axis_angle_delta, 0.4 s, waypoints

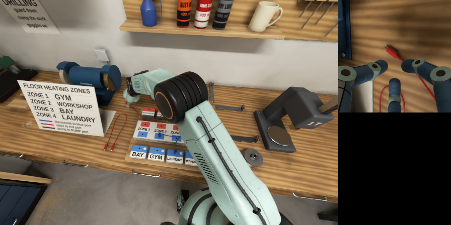R 525 543 74, 27 45 -85, -45 -72 -52, 24, tips 0 -20 146, 17 10 147, -17 10 146. Base. Camera 41 219 675, 57 7 -82, 13 -99 0

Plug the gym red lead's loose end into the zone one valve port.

position: 1.2 2.7 -5.4; rotation: -0.02 -0.69 0.72 0.9; gripper: 2.4; thumb: 0.0 0.0 0.0; index: 0.0 0.0 0.0; middle: 0.0 0.1 0.0
base: 0.0 0.0 0.0
